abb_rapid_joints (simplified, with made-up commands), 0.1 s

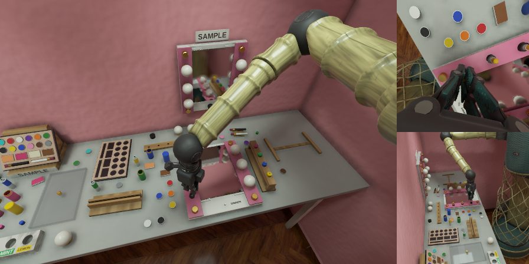R joints 89 56 56 127 66 63 65, 513 -236 901, 0 0 -100, 20 -98 0, 5. Torso joints 845. Camera 284 7 1541, 43 -55 -72, -79 -61 0
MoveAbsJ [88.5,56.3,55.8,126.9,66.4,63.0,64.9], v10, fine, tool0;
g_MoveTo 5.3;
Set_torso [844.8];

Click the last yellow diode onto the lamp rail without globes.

MoveAbsJ [87.4,55.8,55.3,126.0,65.3,62.0,65.3], v100, fine, tool0;
g_MoveTo 4.3;
